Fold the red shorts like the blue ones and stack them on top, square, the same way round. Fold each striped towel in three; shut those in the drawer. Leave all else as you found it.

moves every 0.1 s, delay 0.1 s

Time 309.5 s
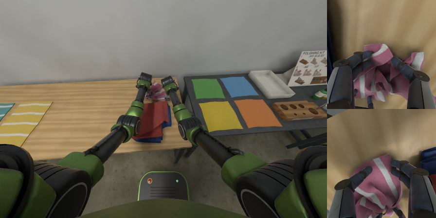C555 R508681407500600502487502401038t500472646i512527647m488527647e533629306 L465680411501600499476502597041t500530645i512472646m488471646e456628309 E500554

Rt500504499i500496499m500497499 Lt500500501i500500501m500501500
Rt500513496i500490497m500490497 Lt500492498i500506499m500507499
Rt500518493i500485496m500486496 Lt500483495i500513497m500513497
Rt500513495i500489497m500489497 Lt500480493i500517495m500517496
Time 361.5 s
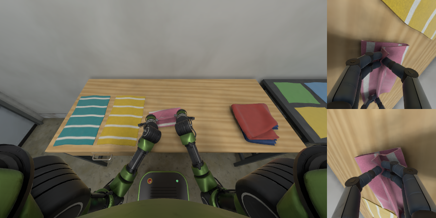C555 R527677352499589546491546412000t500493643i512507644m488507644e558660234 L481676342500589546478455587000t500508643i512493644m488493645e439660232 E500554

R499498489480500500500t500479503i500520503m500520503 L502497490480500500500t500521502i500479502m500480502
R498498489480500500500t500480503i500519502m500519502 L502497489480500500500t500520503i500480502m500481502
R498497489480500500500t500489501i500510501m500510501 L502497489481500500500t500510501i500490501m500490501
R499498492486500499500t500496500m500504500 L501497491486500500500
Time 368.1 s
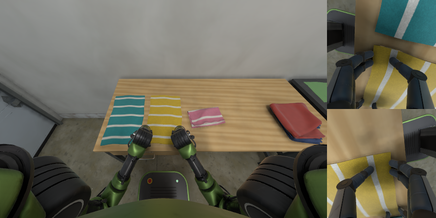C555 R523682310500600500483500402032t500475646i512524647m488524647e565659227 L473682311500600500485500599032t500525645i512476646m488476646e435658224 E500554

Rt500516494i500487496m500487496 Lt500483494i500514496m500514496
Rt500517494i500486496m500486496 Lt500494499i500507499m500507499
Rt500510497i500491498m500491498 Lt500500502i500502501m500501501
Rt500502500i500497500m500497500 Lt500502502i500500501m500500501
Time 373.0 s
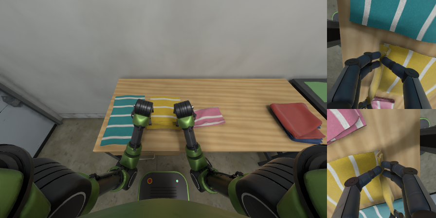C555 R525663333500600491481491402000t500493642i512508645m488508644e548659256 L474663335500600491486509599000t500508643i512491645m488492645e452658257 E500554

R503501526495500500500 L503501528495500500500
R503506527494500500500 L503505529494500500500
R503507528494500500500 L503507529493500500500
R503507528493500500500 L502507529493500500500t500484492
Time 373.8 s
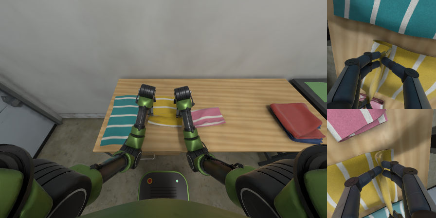C555 R527667351500597476481477405000t500493642i512508645m488508644e545653275 L476666354500597476486523596000t500508642i512490645m488492645e456651277 E500554

R503520524493500500500 L502520526493500500500
R503523523494500500500 L502523524493500500500
R503525520495501500500 L502525521494500500500
R502520513496500500500 L501520514
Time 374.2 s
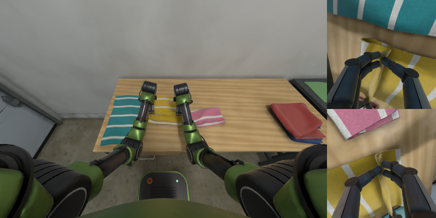C555 R528674359501595468481469407000t500493642i512508645m488508645e544649282 L477673362500595468486532594000t500508642i512490645m488492645e458647285 E500554

hold
R500504501500500500500 Li500515493
hold
hold
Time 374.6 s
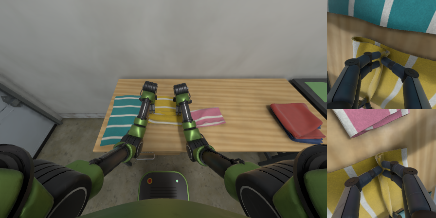C555 R528678361501594465481466408000t500493642i512508645m488508645e544648285 L477677365500594466487534593000t500508642i512490645m488492645e458645288 E500554

hold
R501499502505500500500t500514493i500489495m500489495 L500499502505499500500t500486493i500513494m500512495
R502497505510500500500t500502498i500499498m500499498 L500497505510500500500t500498498i500502498m500501498
R502496507515500500500t500487502i500512501m500512501 L500496507515500500500t500513502i500489501m500488501
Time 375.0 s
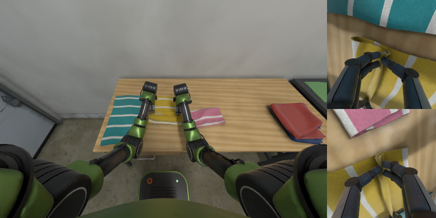C555 R528678362500595468481469407000t500493642i512508645m488508645e544648284 L477678366500595468486532594000t500508642i512490645m488491645e458646288 E500554

R502496507516500500500t500480503i500517502m500517502 L499495508516500500500t500519503i500484501m500483502
R501496508517500500500t500479503i500517502m500518502 L499496507517500500500t500520503i500484501m500483502
R501497507516500500500t500489501i500510501m500510501 L499497508516500500500t500510502i500491501m500490501
R500497505511500500500 L500498505511500500500m500497500
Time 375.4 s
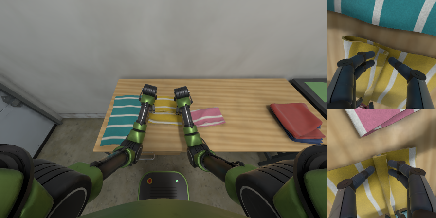C555 R529677365500599486481486403034t500474645i512524646m488525646e545651279 L477676369500599486486514598034t500526645i512476646m488475647e457649283 E500554

Rt500501500i500501500
hold
R500500500m500499500
hold
hold
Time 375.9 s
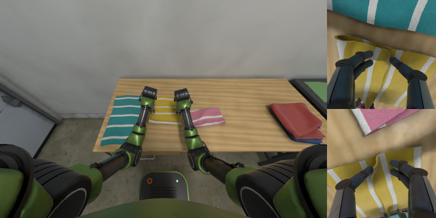C555 R529676366500600493481493402036t500473645i512526647m488526646e545653276 L477676370500600493486507599037t500528646i512474647m488474647e456650279 E500554

hold
R500502497t500503500i500496500m500496500 L500502496t500495500i500505500m500504500
R500504496t500504500i500495500 L500505493t500494500m500505500
R500504496t500504500i500495500m500496500 L500505493t500494500i500506500m500505500
Rt500504500i500495500m500496500 Lt500494500i500506500m500505500
Rt500504500i500495500m500496500 Lt500494500i500506500m500505500
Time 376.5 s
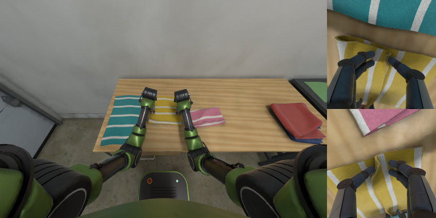C555 R529677366500600493481493402029t500477645i512522647m488522646e546653275 L477677369500600493486507599027t500522646i512478647m488478647e456651278 E500554

Rt500504500i500495500m500496500 Lt500494500i500506500m500505500
Rt500504500i500495500m500496500 Lt500494500i500506500m500505500
Rt500504500i500495500m500496500 Lt500494500i500506500m500505500
Rt500504500i500495500m500496500 Lt500494500i500506500m500505500
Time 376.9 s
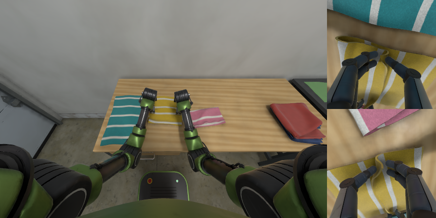C555 R529678366500600493481493402019t500481645i512517647m488518646e546653275 L477678369500600493486507599014t500516646i512485647m488484647e456651278 E500554

Rt500504500i500495500m500496500 Lt500494500i500506500m500505500
Rt500504500i500495500m500496500 Lt500494500i500506500m500505500
Rt500504500i500495500m500496500 Lt500494500i500506500m500505500
Rt500504500i500495500m500495500 Lt500494500i500506500m500505500
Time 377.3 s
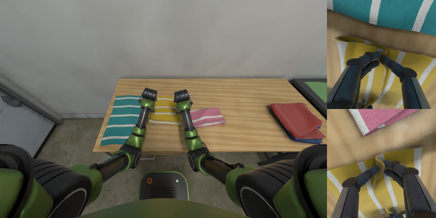C555 R529678366500600493481493402009t500486645i512511647m488513646e546653275 L477678369500600493486507599001t500509646i512492647m488489647e456651278 E500554

Rt500504500i500495500m500495500 Lt500493499i500506499m500506499
Rt500504500i500495500m500495500 Li500505499m500507499
Rt500504500i500494500m500495500 Lm500507499
Rt500505500i500494499m500495500 Lm500507499
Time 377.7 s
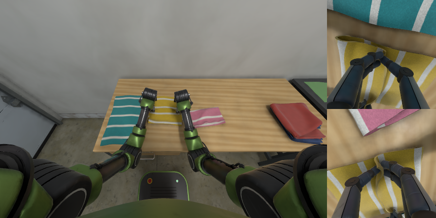C555 R529678366500600493481493402001t500489646i512507647m488509647e546653275 L477678369500600493486507599000t500505647i512496647m488492648e456651278 E500554

Rt500506500i500494499m500494500 Lt500495498m500504498
Rt500502499m500493499 Lt500486493i500510495m500510495
Rt500509496i500491496m500493497 Lt500478487i500517491m500517491
Rt500519491i500483492m500486493 Lt500475484i500520489m500520490
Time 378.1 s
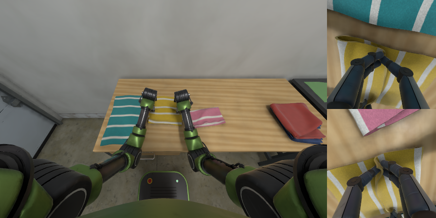C555 R529678366500600493481493402000t500490647i512506649m488506648e546653275 L477678369500600493486507599000t500504647i512497647m488494647e456651278 E500554

Rt500527485i500478488m500481489
Rt500527485i500477488m500481490 Lt500479487m500517491
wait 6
R499499495 L499498496
R499498490 L499497493
R499497487 L499497491
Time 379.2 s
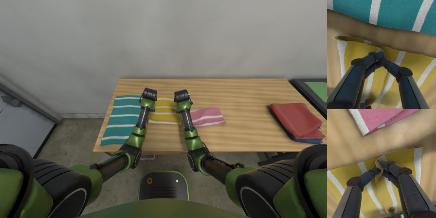C555 R529678365500600493481493402000t500491646i512504648m488503646e546653275 L477678369500600493486507599000t500500644i512499646m488497646e456651278 E500554

R499496486 L499496491
R499497486 L498496491
R498497487 L498497491
R499498490 L499498493
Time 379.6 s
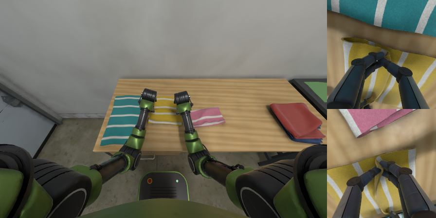C555 R528677361500600493481493402000t500491646i512504648m488503646e546654272 L476677366500600493486507599000t500500644i512499646m488497646e456652276 E500554

hold
hold
hold
hold
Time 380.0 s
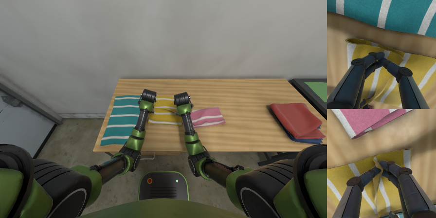C555 R528676359500600493481493402000t500491646i512504648m488503646e546655270 L476676364500600493486507599000t500500644i512499646m488497646e455653275 E500554

Lt500505501i500497500m500498501
hold
Li500498500
Lt500496498i500504498m500505498
Lt500490495i500509496m500509496
Lt500490495
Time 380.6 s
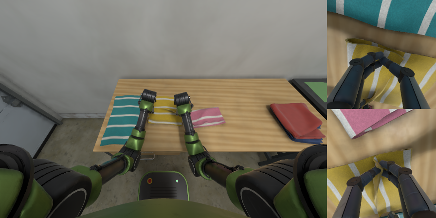C555 R528676359500600493481493402000t500491646i512504648m488503646e546655270 L476676364500600493486507599000t500503645i512497646m488497646e455653275 E500554

Lt500493496i500506497m500506497
Lt500494497
Lt500493496i500506497m500506497
Lt500491495i500508496m500508496
Lt500490495
Lt500489494i500509495m500509495
Lt500489494m500510495
Lt500488494i500510495
Lt500487493i500511495m500511495
hold
Lt500488494i500510495m500510495
Lt500490495i500508496m500508496
hold
Lt500491495i500507496
Li500508496m500508496
Lt500490495
Lt500489494i500509495m500509495
hold
hold
Lt500487493i500511495m500511495
Lt500486492m500511494
Lt500487493
Lt500489494i500509495m500510495
Li500510495
hold
Lt500488494
hold
Lt500489494
Lt500490495i500509496m500509496
hold
Li500508496m500508496
Lt500492496i500507497m500507497
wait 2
Lt500493497i500507497m500507497
hold
Lt500494497i500506497m500506497
Lt500495498i500504498m500505498
hold
Li500505498
Lt500496498i500504498m500504498
Lt500497498i500503498m500503498
hold
L500498502501501500500t500498499i500501499m500502499
L501496508503502500500t500509501i500492501m500492501
L502494514504503500500t500519502i500480501m500480501
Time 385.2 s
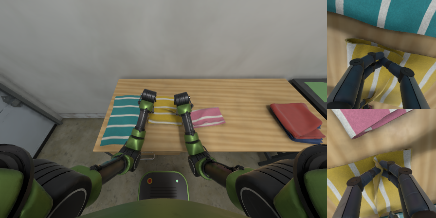C555 R528676359500600493481493402000t500491646i512504648m488503646e546655270 L476676365500600493487507599000t500503644i512497646m488497646e455653275 E500554

L503492517504504500500t500523502i500476501m500476501
L503495519504504500500t500519500
L502501521t500511500
L501509519
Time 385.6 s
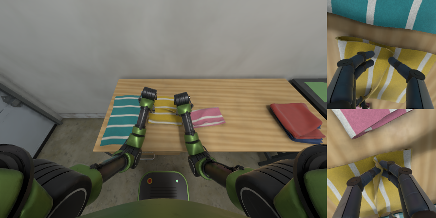C555 R528676359500600493481493402000t500491646i512504648m488503646e546655270 L477674371500600497491502600034t500526646i512475647m488474647e456651278 E500554

L500517512t500502500
L500519504
hold
hold
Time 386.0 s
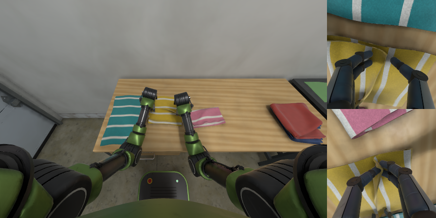C555 R528676359500600493481493402000t500491646i512504648m488503646e546655270 L477680375500600498491502600040t500529646i512472647m488472647e456650280 E500554

hold
hold
L500500496t500495500i500505500m500506500
L500500494
L500500494t500495500i500505500m500506500
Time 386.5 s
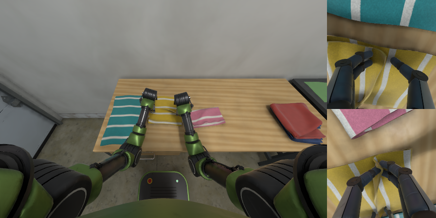C555 R528676359500600493481493402000t500491646i512504648m488503646e546655270 L477680375500600498491502600038t500528646i512473647m488473647e456651279 E500554

Lt500497499m500503499
Lt500492497i500506498m500507498
Lt500498500i500501500m500502500
Lt500497499i500503499m500503499
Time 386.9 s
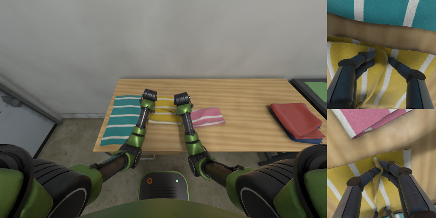C555 R528676359500600493481493402000t500491646i512504648m488503646e546655270 L477680374500600498491502600026t500522645i512479646m488479646e456651278 E500554

L500499499t500496499i500504499m500505499
Lm500505499
L500499497t500490497i500508498m500509498
L500499494t500483493i500514495m500514495
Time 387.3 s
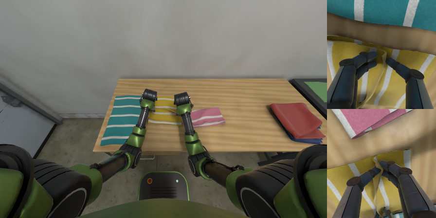C555 R528676359500600493481493402000t500491646i512504648m488503646e546655270 L477680373500600498491502600017t500517643i512483645m488484645e456651278 E500554

L501499494t500483493i500514495m500514495
Lt500488495i500511496m500511496
Lt500492497i500508498
Lt500494498i500507499m500506498
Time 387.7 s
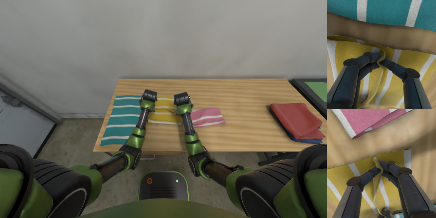C555 R528676359500600493481493402000t500491646i512504648m488503646e546655270 L477680372500600499491501600000t500506640i512492643m488493643e456652277 E500554

Lt500495499i500505499m500505499
Lt500497500i500503500m500504500
Lt500493498i500507498m500507498
L500500498t500487494i500512495m500512495
L500500497t500486493m500513494
Li500512494
hold
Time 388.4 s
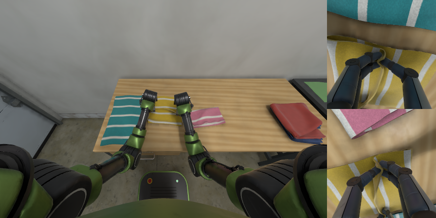C555 R528676359500600493481493402000t500491646i512504648m488503646e546655270 L477680372500600498491502600000t500506641i512492644m488494644e456652277 E500554

hold
R499492495501500500500 L499491491
R499485492 L499482483500499500500
R499480488502500500500 L499474476
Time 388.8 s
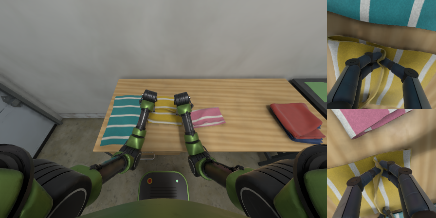C555 R528675358500600493481493402000t500491646i512504648m488503646e546655270 L477679370500600498491502600000t500506641i512493644m488494644e456652276 E500554

R499478487 L499472474
R499480485 L498474474499499500500
R499482483 L498478474
R498483481500500500500 L497481474
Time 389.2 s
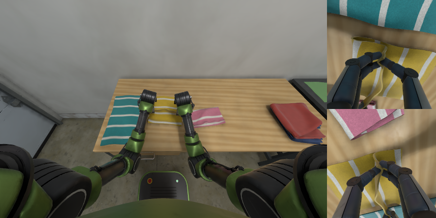C555 R528669355500600495481495402000t500491646i512504648m488503646e546655269 L477671362500600498490502599000t500506641i512493644m488494644e455654273 E500554

R498484480 L498482474
R498484480 L498482474499500500500
R497484480 L498483473498500500500
R497486478 L498486472
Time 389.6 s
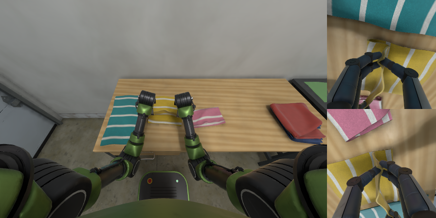C555 R527664348500600495481495402000t500491646i512504648m488503646e546656267 L476665354500600498490502599000t500506641i512493644m488494644e455655269 E500554

R497490475 L497490470498500500500
R498493473 L497493468498500500500
R498495476 L497495470498500500500
R499501492498500500500 L499502487497500500500
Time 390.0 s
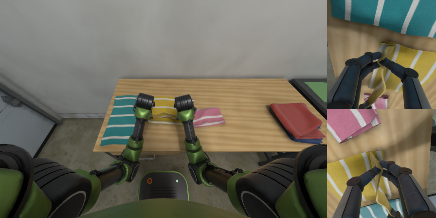C555 R526660341500600495481495402000t500491646i512504648m488503646e546657263 L476661344500600496490504599000t500506641i512493644m488494644e454656265 E500554

R500508510497500500500 L500508507496500500500
R501515524496500500500 L501514522495500500500
R502518531495500500500 L502516529495500500500
R502519532496500500500 L502518530496500500500
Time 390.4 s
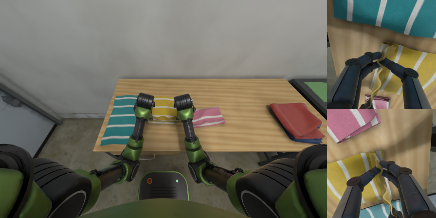C555 R526663344500600492481492402000t500492646i512504648m488503646e546657264 L476664346500600491490509599000t500506641i512493644m488494644e454656265 E500554

R502521531496500500500 L503519530496500500500
R503522531496500500500 L503521530496500500500
R503523531496500500500 L502521529496500500500
R503521527497500500500 L502519526
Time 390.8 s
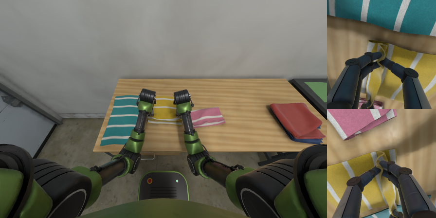C555 R527670354501599486481486403000t500492646i512504648m488503646e545654271 L476671356500599486490514598000t500506641i512493644m488494644e455654273 E500554

R502519523 L502517521498500500500
R501517518499500500500 L502516518
R501515516 L501514515
R501511510 L500510510
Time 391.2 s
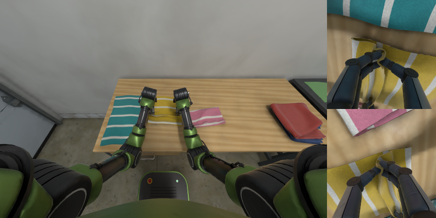C555 R527677362501599483481483403000t500492646i512504648m488503646e545652277 L477677363500599483490517598000t500506641i512493644m488494644e456651278 E500554

L500505505500500499500
hold
hold
hold
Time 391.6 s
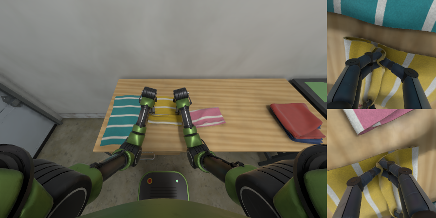C555 R528679364501599483481483403000t500492646i512504648m488503646e545651278 L477679366501598483490517598000t500506641i512493644m488494644e456650280 E500554

R499488490502500500500 L499489489503500500500
R498477481505500500500 L499479479505500501500
R497468473507500500500 L498471471507500501500
R498466470507500500500 L498469467507500500500
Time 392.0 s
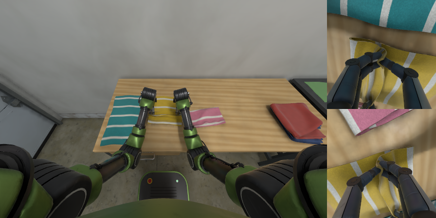C555 R527675361500599486481486403000t500492646i512503648m488503646e545652276 L477675362500599486490514598000t500506641i512493644m488494644e456651277 E500554

R497470468506500500500 L498473466506500500500
R497477467505500500500 L497479467505500500500
R497481466505500500500 L497483467505500500500
R498483465505500500500 L497485467505500500500
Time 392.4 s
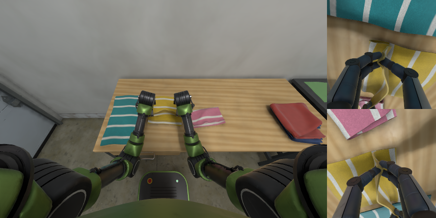C555 R527666351500600494481494402000t500492646i512503648m488503646e546655269 L476667352500600494490506599000t500506641i512493644m488494644e455655269 E500554

R498483464505500500500 L497485465505500500500
R498484463505500500500 L497486465504500500500
R497490461505500500500 L497492463505500500500
R496497459505500500500 L497498461505500500500
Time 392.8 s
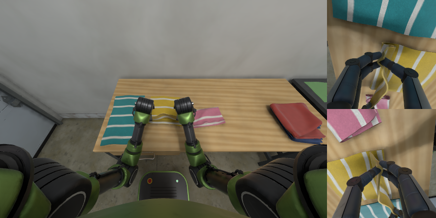C555 R526660340500600500481500402000t500492646i512503648m488503646e547658260 L475662341500600500490500599000t500506641i512493644m488494644e452658260 E500554

R496503457505500500500 L497503458505500500500
R497506457505500500500 L497505458505500500500
R497510461504500501500 L497509462505500500500i500512495
R498514468504500500500 L498513468504500501500
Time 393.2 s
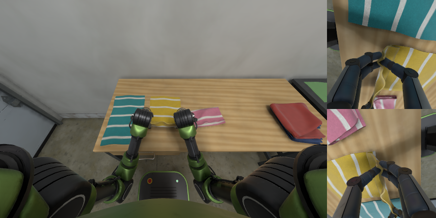C555 R525661326500600506481506402000t500492646i512503648m488503646e552660247 L474663328500600506489494599000t500506641i512493644m488494644e448660247 E500554

R498517473503500500500 L498516473503500500500
R499516477503500500500 L498515478502500500500
R500507491500500500500 L499507491
R501496505498500500500 L500496505498500500500t500486493
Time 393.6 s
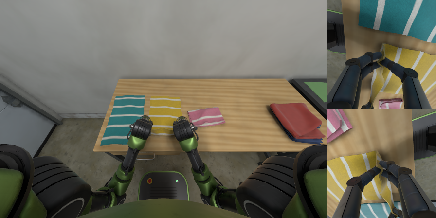C555 R524666318500600510481510402000t500492646i512503648m488503646e559660235 L474668320500600510490490599000t500506641i512493644m488494644e441660234 E500554

R501487518496500500500 L501488518497500500500
R501484524495500500500 L502486524495500500500
R502486527495500500500 L502487527494500500500i500513494
R502489529494500500500 L502490528493500500500m500513494
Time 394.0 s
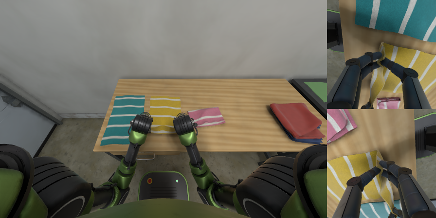C555 R524663323500600506481506402000t500492646i512503648m488503646e555660240 L474665325500600506489494599000t500506641i512493644m488494644e444660239 E500554

R503491530493500500500 L502492529493500500500
R503493531493500500500 L503494530493500500500
R503500534493500500500 L503500532494500500500
R503507537494500500500 L503506534494500500500
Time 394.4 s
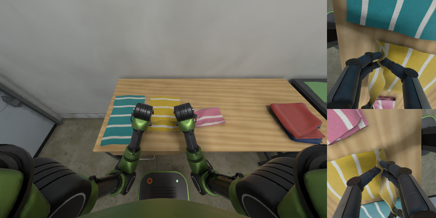C555 R525660333500600498481498402000t500492646i512503648m488503646e549659254 L475663335500600498489502599000t500506641i512493644m488494644e450659253 E500554

R503512538494500500500 L503510535494500500500
R503514538495500500500 L503512536494500500500
R503517535495500500500 L503515533495500500500
R502520530496500500500 L502517529496500500500
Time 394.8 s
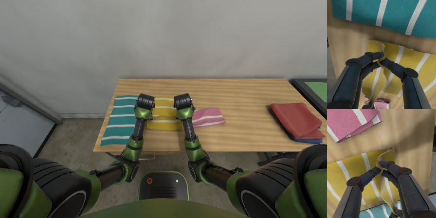C555 R526664345500600490481490402000t500492646i512503648m488503646e546656265 L476666346500599490489510599000t500506641i512493644m488494644e454656265 E500554

R502522527496500500500 L502519525496500500500
R502524524496500500500 L501520523496500500500
R502527523497500500500 L501523522497500500500
R502529520497500500500 L501526520498500500500
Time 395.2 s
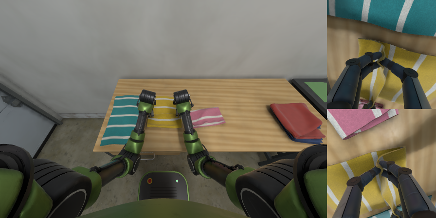C555 R527672354500599484481485403000t500492646i512503648m488503646e545654272 L476673355500599484489515598000t500506641i512493644m488494644e455654272 E500554

R501521514 L501520513
hold
R500503501 L501503501500500499500
hold
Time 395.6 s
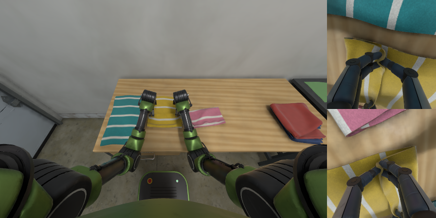C555 R527679359500598482481483403000t500492646i512503648m488503646e545653274 L476679359500599483489517598000t500506641i512493644m488494644e455653274 E500554

L500499499
hold
hold
R501500501 L500499502
R502499504 L500499506
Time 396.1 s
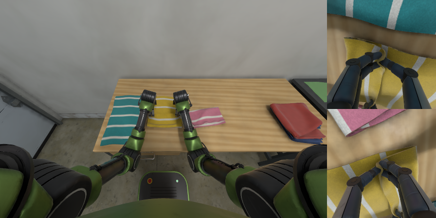C555 R527679359500598483481483403000t500492646i512503648m488503646e545653274 L477679359501598483490517598000t500506641i512493644m488494644e455653274 E500554

R502499504 L500499507
R501499503 L500499505
hold
hold
